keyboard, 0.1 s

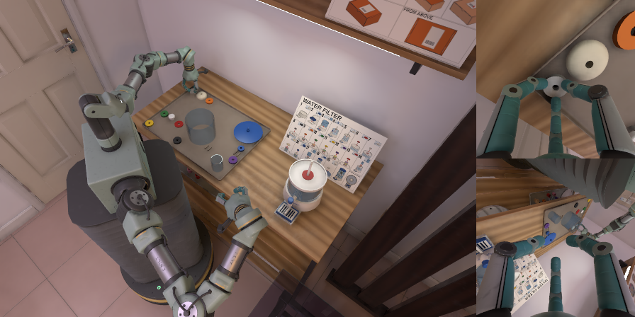R -41 969 532, -28 64 71, -24 -77 60, 40, tips 0 -28 147, 24 14 147, -24 14 147. L -288 1240 1418, 0 100 0, 64 0 -77, 28, tips 0 19 146, 20 -11 147, -21 -12 147. Base. Camera 1268, -1 81 59, 100 2 0

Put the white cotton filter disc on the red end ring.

L> r1 x15
